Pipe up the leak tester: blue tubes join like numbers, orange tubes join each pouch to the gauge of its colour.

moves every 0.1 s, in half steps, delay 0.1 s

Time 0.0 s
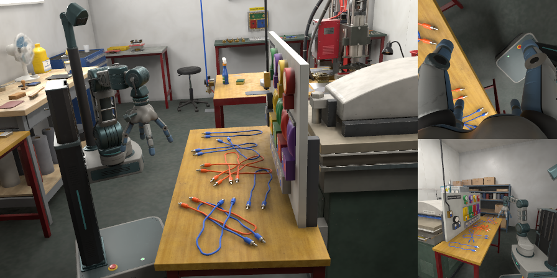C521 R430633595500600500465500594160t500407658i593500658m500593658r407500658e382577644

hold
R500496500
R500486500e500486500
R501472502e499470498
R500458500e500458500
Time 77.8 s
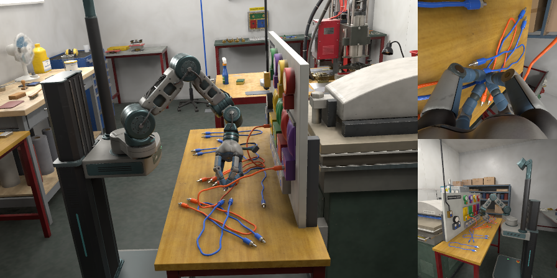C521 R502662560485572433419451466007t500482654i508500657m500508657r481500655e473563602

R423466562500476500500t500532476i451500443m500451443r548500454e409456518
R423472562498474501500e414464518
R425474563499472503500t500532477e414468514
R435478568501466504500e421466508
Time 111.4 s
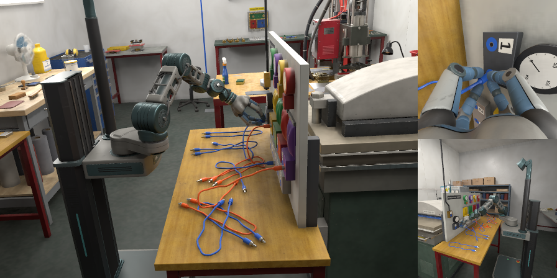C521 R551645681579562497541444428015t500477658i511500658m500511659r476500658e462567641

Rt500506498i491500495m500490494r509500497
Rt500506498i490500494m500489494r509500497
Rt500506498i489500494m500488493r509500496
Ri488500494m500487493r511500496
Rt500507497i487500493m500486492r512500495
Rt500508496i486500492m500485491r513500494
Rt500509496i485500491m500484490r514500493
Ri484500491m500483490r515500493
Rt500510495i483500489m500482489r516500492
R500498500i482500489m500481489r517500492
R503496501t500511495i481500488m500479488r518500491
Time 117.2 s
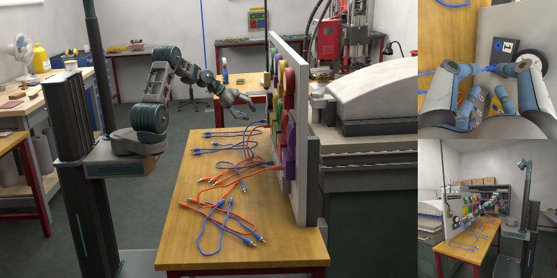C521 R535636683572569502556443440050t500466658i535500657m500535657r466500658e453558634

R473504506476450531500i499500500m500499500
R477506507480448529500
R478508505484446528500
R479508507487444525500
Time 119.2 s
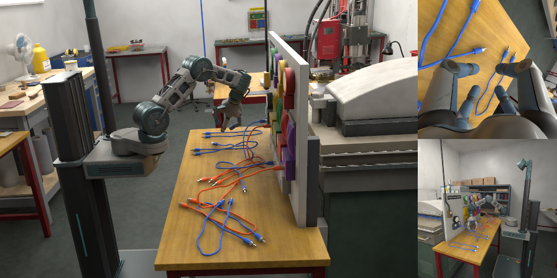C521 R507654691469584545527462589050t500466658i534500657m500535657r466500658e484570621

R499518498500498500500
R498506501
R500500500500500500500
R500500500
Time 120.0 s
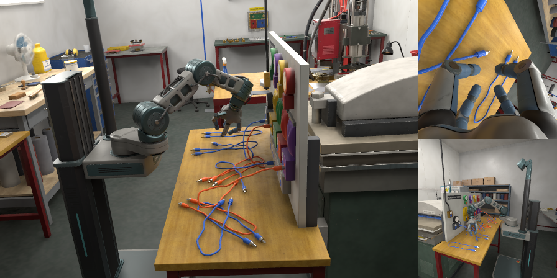C521 R506659691466582546524460588044t500469658i532500657m500532657r469500658e486573621

R450518501513496508500t500504499i495500499m500495499r506500498
R456532501511496507500t500511496i484500494m500483494r517500493
R473546500508498506500t500504498i495500498m500494498r506500497e503530497
R487548500505498503500t500498501i502500501m500502501r496500501e509538501
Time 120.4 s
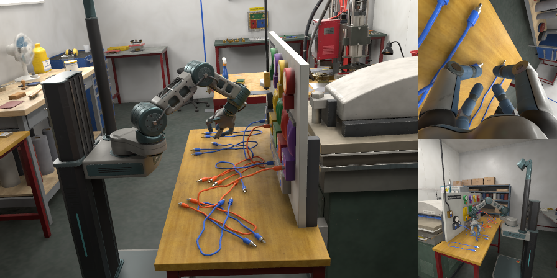C521 R496663692460576552524454585031t500475656i526500656m500525656r477500656e485574620

R497542499e507528502
R500530500i505500503
R500520500
R500510500
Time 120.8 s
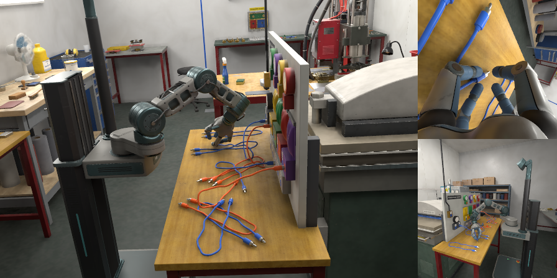C521 R495672692459574553524452585034t500473657i527500657m500526657r474500657e487580620

hold
Rt500504500i495500500m500496500r504500500
hold
R500502500t500504500i495500500m500496500
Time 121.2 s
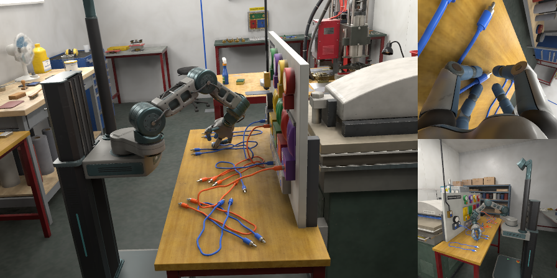C521 R495673692459574553524452585033t500474657i527500658m500526657r474500657e487581620

Rt500504500i495500500m500496500r504500500
Rt500499500i495500500m500496500r499500500
Rt500499500i495500500m500496500
Ri495500500m500496500
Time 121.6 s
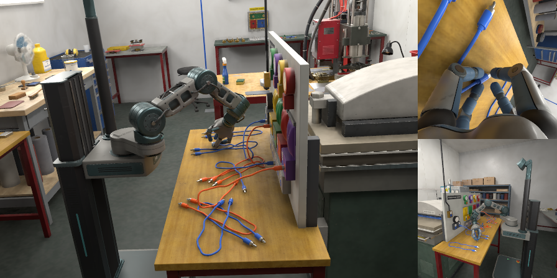C521 R495673692459574553524452585025t500478658i520500658m500521657r477500657e487581620

Ri495500500m500496500
Ri495500500m500496500
Ri495500500m500496500
Ri495500500m500496500
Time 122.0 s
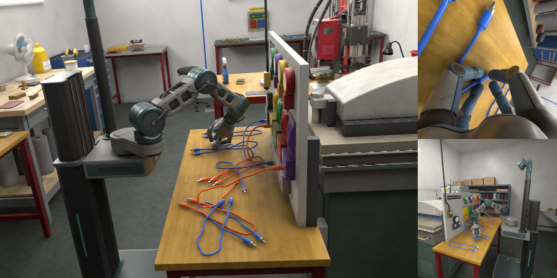C521 R495673692459574553524452585021t500477657i515500658m500517657r476500657e487581620

Ri495500500m500496500
Ri495500500m500495500
Ri494500500m500495500
Rm500495500
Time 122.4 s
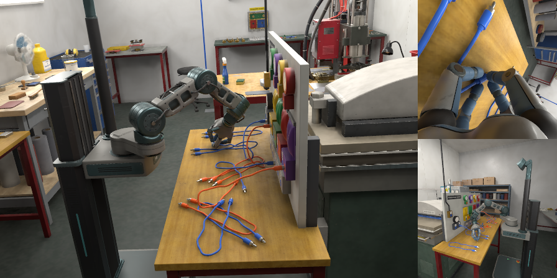C521 R495673692459574553524452585018t500477657i510500658m500513658r476500657e487581620

Ri496500499m500494499
Rt500507497i486500492m500487493r510500496
Rt500518491i471500479m500472481r525500487
Rt500520489i467500475m500468476r529500483
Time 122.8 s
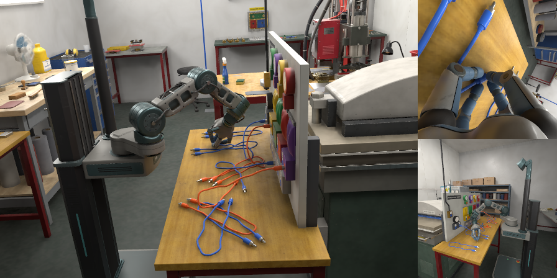C521 R495673692459574553524452585015t500477657i509500659m500512659r476500657e487581620

R500502500t500519489i466500473m500467475r529500482
Rt500522487i461500467m500463469r534500477
R500502500t500525484i457500460m500458462r539500471
Ri457500459m500458461
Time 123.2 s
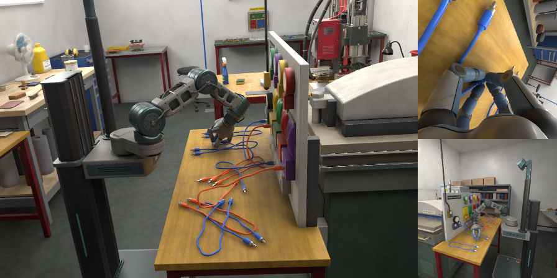C521 R495673692459574553524452585009t500481655i507500658m500509657r480500655e487581621

Rt500526483i456500458m500457460r540500469
Rt500528482i454500454m500455456r543500466
Rt500528481i453500453m500454455r544500465
Rt500531477i451500445m500451447r547500458
R500500500t500534475i449500439m500449442r549500453
hold
R500498500t500533475
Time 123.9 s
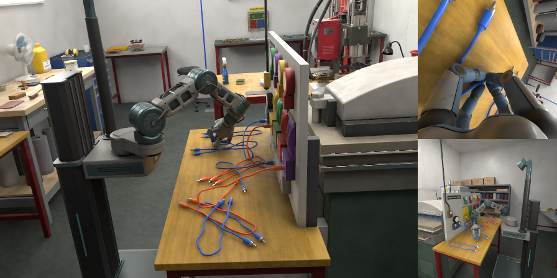C521 R495673692459574553524452585008t500482654i506500657m500509657r480500655e487581621

hold
hold
R500496500
R502480499500502500500
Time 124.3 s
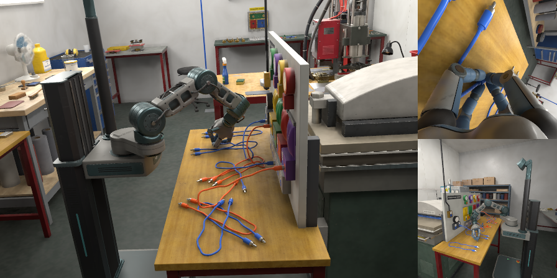C521 R495673692459574553524452585008t500482654i506500657m500509657r480500655e487581621

R503464495500506500500
R510448484499520498500
R516442472499534496500
R522454462501546497500
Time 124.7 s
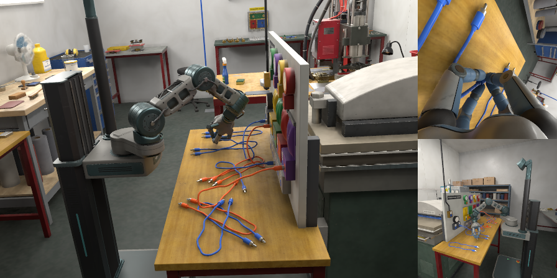C521 R496667691463574556529452583008t500482654i506500657m500509657r480500655e484576617

R527472458504552499500
R529486458504554499500
R528492456504556501500
R526494456506556500500
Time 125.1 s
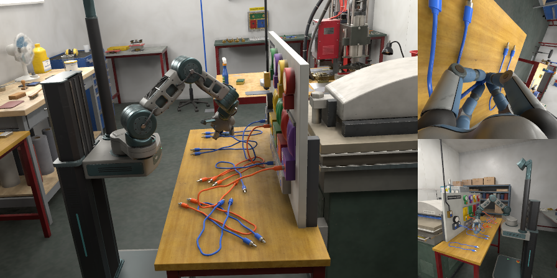C521 R502660683487574566556451566008t500482654i506500657m500509657r480500655e472565607

R528496456504554501500
R529496458503554501500t500532476r549501452e452480479
R529496458502556499500
R527498460499556498500
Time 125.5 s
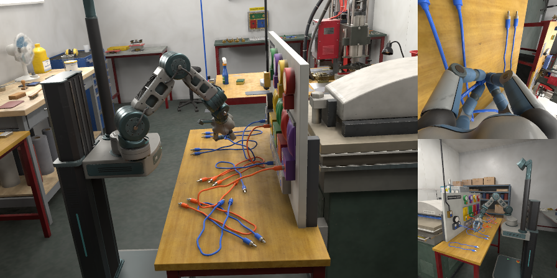C521 R509659674514571569578449537008t500482654i506500657m500509657r480500655e463560600

R527500460497556499500
R528502462497556499500
R525500461497556499500
R525498461497554499500
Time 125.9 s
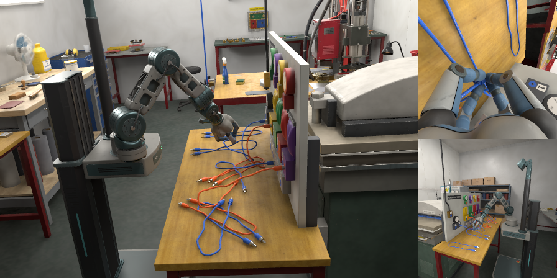C521 R515659665541571557586449503008t500482654i506500657m500509657r480500655e454556601

R528498462495556497500
R529500464493556498500e473504536
R529500466493556498500
R531500465492556496500
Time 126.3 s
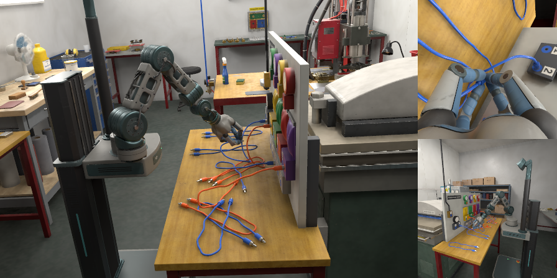C521 R522658655562572532578447467008t500482654i506500657m500509657r480500655e447555608

R534500467492556494500t500532477r550501452e510520558
R544502467493554490500e527528565
R558506470492552488500r550501452e535542565
R565510473495540489500r550501451
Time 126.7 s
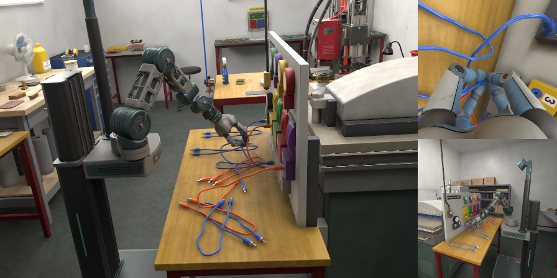C521 R529658648571570506561443445008t500482654i506500657m500509657r480500655e449558616

R563512480495526491500
R553510490496512495500
R537508497499504498500
R518504498
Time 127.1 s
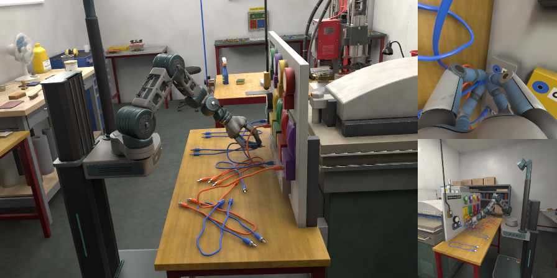C521 R542660643575565488544437436008t500482654i506500657m500509657r480500655e457566624

R506502500500500500500
Rr550501451
Rr550501451
Rr550501451
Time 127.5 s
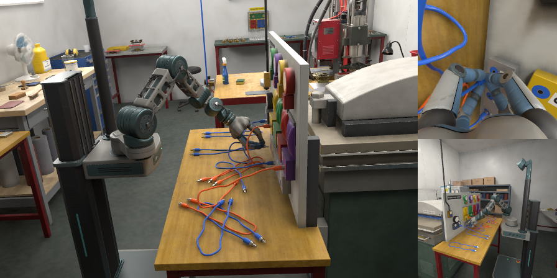C521 R545660643575565488544438435008t500482654i506500657m500509657r480500655e459567624

Rr550501451
R499502498500498492500r550501451
R501508497499496477500r550501450
R502508499498496473500r550501450
R507504502r550501450
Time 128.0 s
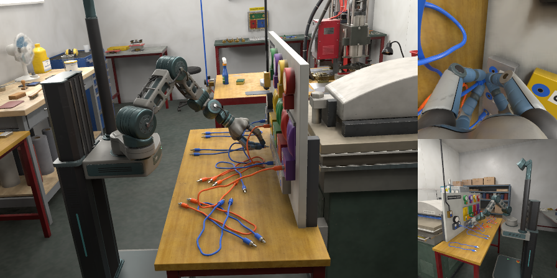C521 R545661642580560489540434436008t500482654i506500657m500509657r480500655e458569626

R511500501r550501450
R510500499r550501450
R508500500r550501450
R508500500r550502450
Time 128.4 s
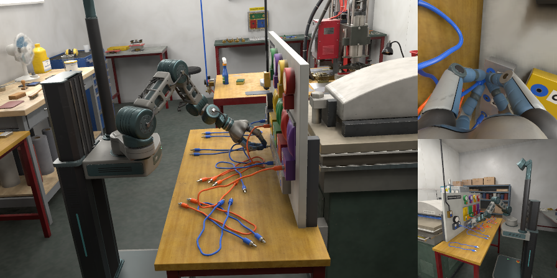C521 R547661643583554489536431437008t500482654i506500657m500509657r480500655e459572628

R510500499r550502450
R514500498r550502450
R514500498t499532478r550502450
Rr550502450
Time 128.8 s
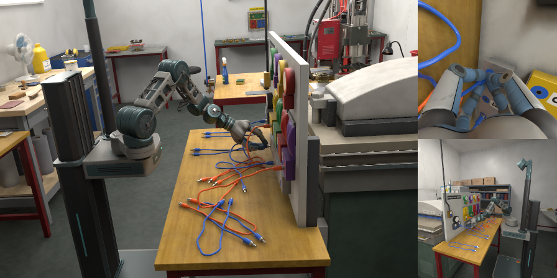C521 R548661643583554489537432437008t500482654i506500657m500509657r480500655e460572628

Rt499532478r550502450
Rr550502450
Rt499532478r550502450
Rt499532478r550502450
Rt499532478r550502450
R510502499t499532478r550502450
R514502498t499532478r550502450
R518502498t499532478r550502450
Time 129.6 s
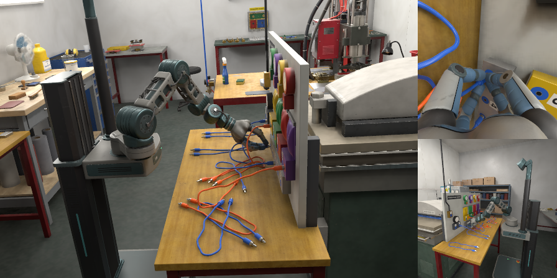C521 R549661643583555489537432437008t500482654i506500657m500509657r480500655e460572628

R522502497t499532478r550502450
R524502497t499532478r550502450
R524504497501498497500t500534474r549500454
R526504496
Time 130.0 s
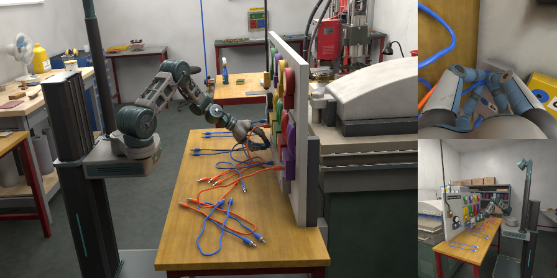C521 R550661643583555489537431437008t500482654i506500657m500509657r480500655e461572628

R530504497
R535506498
R539506496
R539506496
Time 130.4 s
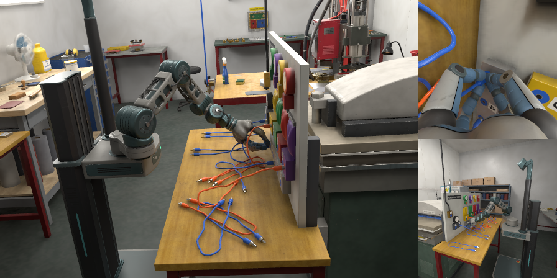C521 R551661643583555490538432437007t500483654i506500657m500509657r480500655e462572627

R539506496
hold
hold
R520504498
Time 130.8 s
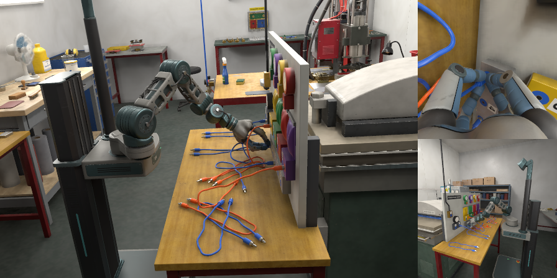C521 R551661643583555490538432438007t500484653i505500657m500509657r479500655e462572627

R504502499
R494502500
R489500499
R489500499
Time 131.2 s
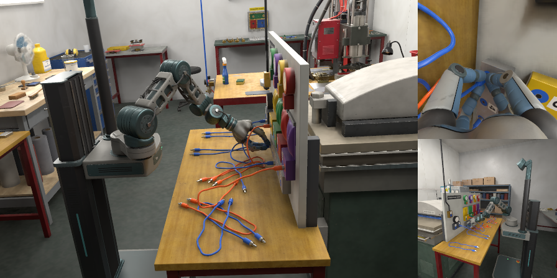C521 R551661643584554490536431437007t500484653i505500657m500509657r479500655e461572628

Rt500532477i450500441r550500453
hold
hold
R498498501500500500500
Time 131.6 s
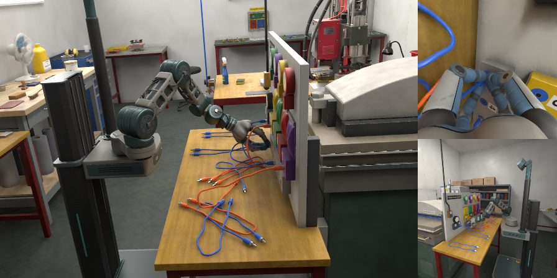C521 R550661643584553490536431437007t500484653i505500657m500509657r479500656e461572628

hold
hold
hold
R500500500500500500500
hold
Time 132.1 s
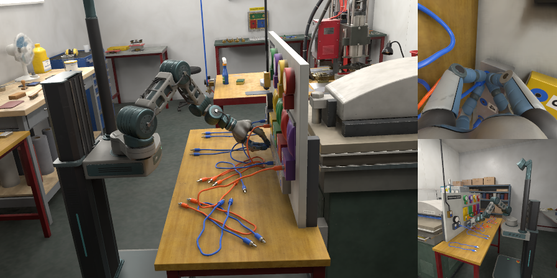C521 R551661643584553490536431437006t500484653i505500657m500509657r479500656e461572628

hold
Ri451500441m500450442
Ri452500441m500452442
Rt500517490i470500475m500470476r531500481
Rt500500501i502500500m500503500r499500500
Rt500498500i505500500m500505501r498500500
Rt500497500i506500500m500506501r497500500
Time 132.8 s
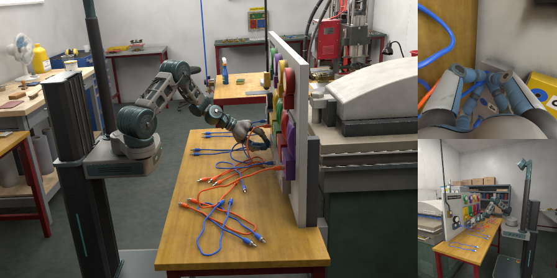C521 R550661643584553490536431437011t500482654i508500657m500512657r477500656e461572628

Rm500504500
Rm500503500r500500499
R490496501499500504500t500491501i515500500m500517500r494500500
R475490506499498509500t500487502i517500500m500519500r492500500
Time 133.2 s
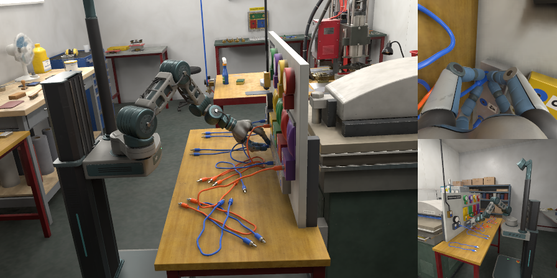C521 R550661643584553490536431437016t500480654i512500657m500515657r474500656e461572628

R465476515497492518500t500486503m500513500r492500501
R465460528496484528500t500497502m500504500r499500501
R468448537495476539500t500497501i510500500m500506500r497500501
R470440545493468546500m500505500r499500500
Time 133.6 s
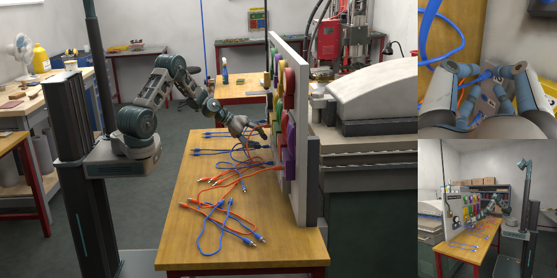C521 R544657646578563494548435441045t500467657i528500657m500531657r467500657e457564623

R466442546491460545500r498500500
R463452543487454540500i502500500
R459464538484448534500
R458472532482444529500m500499500
